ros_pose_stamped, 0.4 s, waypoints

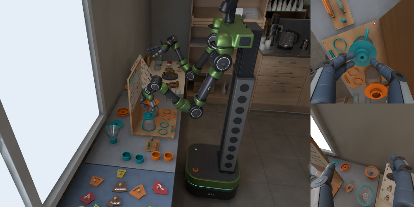R 597 -219 397, 85 40 -34, 42 -91 0, 126, tips 0 -75 146, 12 74 147, -12 74 147. L 528 292 172, -3 1 -100, 92 -39 -3, 35, tips 0 27 145, 12 -25 147, -12 -25 146. Base. Camera 248 1663 1075, 14 -84 -52, -99 -16 -1
right_pose: {position: {x: 0.5967, y: -0.2194, z: 0.3972}, orientation: {x: -0.800, y: -0.176, z: -0.560, w: 0.124}}
right_gripper: {position: 0.1261}
right_thumb: {thumb_x: 0.0000, thumb_y: -0.0749, thumb_z: 0.1456}
right_index: {index_x: 0.0115, index_y: 0.0737, index_z: 0.1467}
right_middle: {middle_x: -0.0115, middle_y: 0.0737, middle_z: 0.1467}
left_pose: {position: {x: 0.5282, y: 0.2923, z: 0.1716}, orientation: {x: -0.835, y: -0.551, z: 0.008, w: 0.011}}
left_gripper: {position: 0.0346}
left_thumb: {thumb_x: 0.0000, thumb_y: 0.0265, thumb_z: 0.1450}
left_index: {index_x: 0.0115, index_y: -0.0251, index_z: 0.1466}
left_middle: {middle_x: -0.0115, middle_y: -0.0252, middle_z: 0.1464}
base: {forward: 0.0000, left: 0.0000, turn_left: 0.000}

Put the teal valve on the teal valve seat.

right_pose: {position: {x: 0.5967, y: -0.2198, z: 0.3971}, orientation: {x: -0.800, y: -0.176, z: -0.560, w: 0.124}}
right_thumb: {thumb_x: 0.0000, thumb_y: -0.0748, thumb_z: 0.1456}
left_pose: {position: {x: 0.5049, y: 0.3611, z: 0.1555}, orientation: {x: -0.767, y: -0.642, z: 0.009, w: 0.003}}
left_gripper: {position: 0.0309}
left_thumb: {thumb_x: 0.0000, thumb_y: 0.0241, thumb_z: 0.1450}
left_index: {index_x: 0.0115, index_y: -0.0237, index_z: 0.1466}
left_middle: {middle_x: -0.0115, middle_y: -0.0231, middle_z: 0.1459}
base: {forward: 0.0005, left: 0.0001, turn_left: 0.000}
